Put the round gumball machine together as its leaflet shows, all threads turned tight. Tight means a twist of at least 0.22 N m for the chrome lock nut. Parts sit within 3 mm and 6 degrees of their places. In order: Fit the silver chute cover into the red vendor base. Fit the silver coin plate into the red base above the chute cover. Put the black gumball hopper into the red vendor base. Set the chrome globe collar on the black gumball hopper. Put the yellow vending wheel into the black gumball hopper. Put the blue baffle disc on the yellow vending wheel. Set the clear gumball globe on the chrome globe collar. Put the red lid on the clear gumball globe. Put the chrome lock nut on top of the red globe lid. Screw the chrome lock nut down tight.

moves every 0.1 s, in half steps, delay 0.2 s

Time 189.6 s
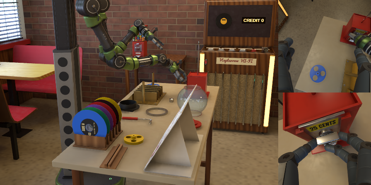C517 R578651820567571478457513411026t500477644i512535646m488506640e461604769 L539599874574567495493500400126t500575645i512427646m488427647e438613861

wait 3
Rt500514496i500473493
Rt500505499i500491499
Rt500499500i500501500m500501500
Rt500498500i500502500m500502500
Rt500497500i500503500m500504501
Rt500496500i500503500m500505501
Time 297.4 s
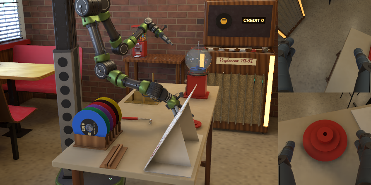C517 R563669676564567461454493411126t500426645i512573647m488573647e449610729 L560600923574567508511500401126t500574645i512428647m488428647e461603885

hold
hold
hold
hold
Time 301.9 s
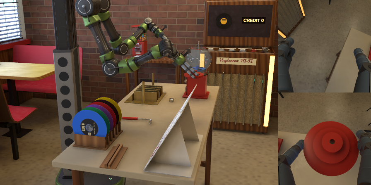C517 R578615728572569489491494401106t500450645i512573647m488574644e458608737 L560600923574567508511500401126t500574645i512428647m488428647e460603885

R522406613500478500500
R522406613500478500500
R522406611502480498500
R524406610502480498500
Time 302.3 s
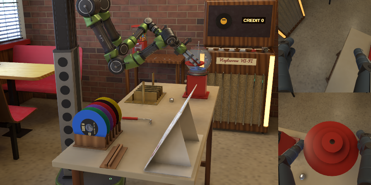C517 R581601746572569497502494400106t500450645i512573647m488574644e466605739 L560600923574567508511500401126t500574645i512428647m488428647e460603885

R524408609502480498500
R524410609500480500500
R526414606500480500500
R526418606500480500500
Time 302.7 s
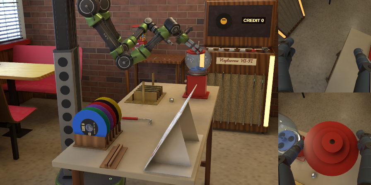C517 R585587763573568506513494401106t500450645i512573647m488574644e476600744 L560600923574567508511500401126t500574645i512428647m488428647e460603885

R526426604500480500500
R526434606500480500500
R526444606500478500500
R526456606500478500500
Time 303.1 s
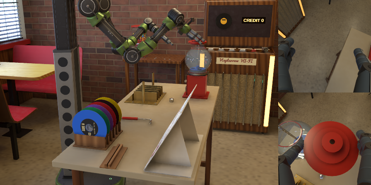C517 R590575780572569513523494403106t500450645i512573647m488574644e486592750 L560600923574567508511500401126t500574645i512428647m488428647e460604885

R526470608500478500500
R524486610500478500500
R522502609498478500500
R520516603498478500500
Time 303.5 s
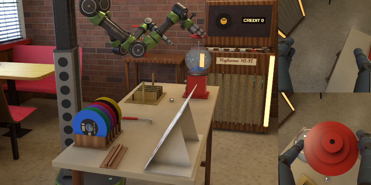C517 R594569798569569521534494406106t500450645i512573647m488574644e494584757 L560600923574567508511500401126t500574645i512428647m488428647e460604885

R512532579498482500500
R506540554500488500500
R502534526
hold
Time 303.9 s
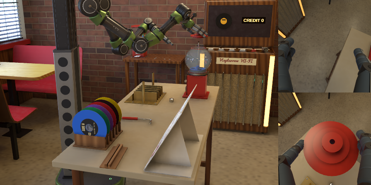C517 R597572813566570527544493411106t500450645i512573647m488574644e497579763 L560600923574567508511500401126t500574645i512428647m488428647e460604885

hold
R496500500
hold
R496498498
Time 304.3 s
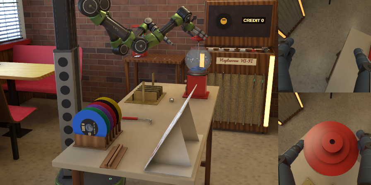C517 R597576816566570529546493411106t500450645i512573647m488574644e496579764 L560600923574567508511500401126t500574645i512428647m488428647e460604885

hold
hold
R496496494
R494496494
hold
